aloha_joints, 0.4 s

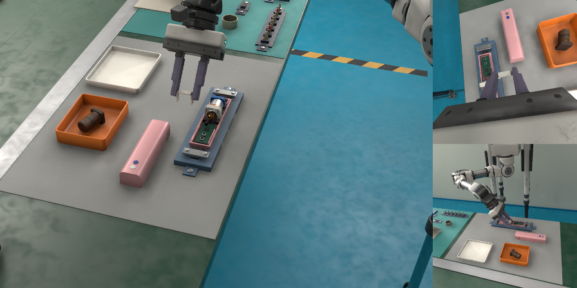R joints 60 91 -84 110 -64 64 -40, 722 96 73, 6 62 -78, 100 -9 1, 31. Torso joints 486. Base. Camera 493 1120 792, 12 -77 -63, -98 -18 3
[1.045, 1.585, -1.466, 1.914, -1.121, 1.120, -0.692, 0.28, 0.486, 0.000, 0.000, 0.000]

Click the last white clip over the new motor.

[1.203, 1.574, -1.452, 2.087, -1.113, 1.123, -0.674, 0.19, 0.486, 0.000, 0.000, 0.000]
